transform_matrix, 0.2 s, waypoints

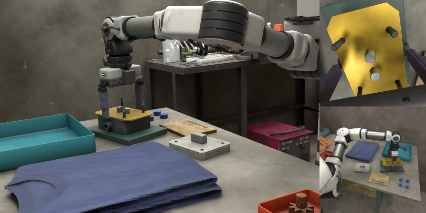R 740 -76 72, 1 0 -100, -76 -65 0, 110. Base. Camera 696 1056 328, -5 -97 -22, -100 6 -6
matrix: 0.647 -0.762 0.007 0.740 -0.762 -0.647 -0.003 -0.076 0.006 -0.003 -1.000 0.072; gripper: 0.110
base: 0.000 0.000 0.000

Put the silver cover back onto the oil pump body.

matrix: 0.641 -0.767 0.007 0.738 -0.767 -0.641 -0.006 -0.074 0.009 -0.002 -1.000 0.104
